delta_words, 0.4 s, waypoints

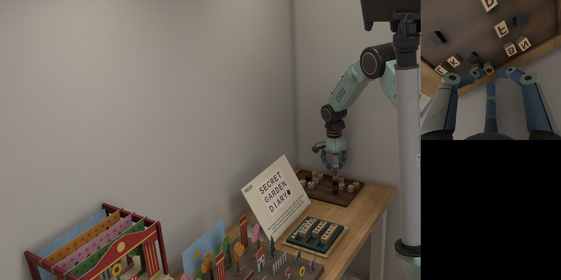R 415 880 1675, 4 100 9, 14 -9 99, 28, tips 0 -22 146, 19 11 146, -19 11 147. Base. Camera 943, -4 39 92, 99 10 0

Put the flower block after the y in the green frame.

R down 35 away 3 ccw 1 close 1i500500500m500499500
